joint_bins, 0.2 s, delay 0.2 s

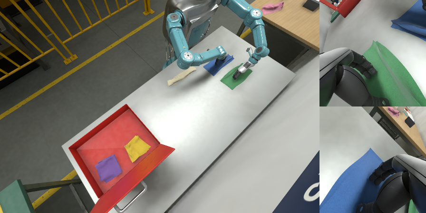R joints 97 31 -101 110 89 -42 -14, 425 -4 17, 0 0 -100, -1 100 0, 54, tips 15 12 124, 21 81 126, 4 82 125. L joints 93 11 -91 52 115 -60 -59, 608 7 18, 0 0 -100, -1 100 0, 55, tips 15 -12 124, 21 -82 125, 4 -82 125. Torso joints 208. Base. Camera 784 -872 1039, -32 21 -92, 63 78 -4

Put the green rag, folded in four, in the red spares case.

128 127 128 127 128 128 128 147 128 128 128 128 129 128 128 128 128 128 128 128 127 128 128 128 147 128 128 128 128 128 128 128 128 128 128 128 128 128
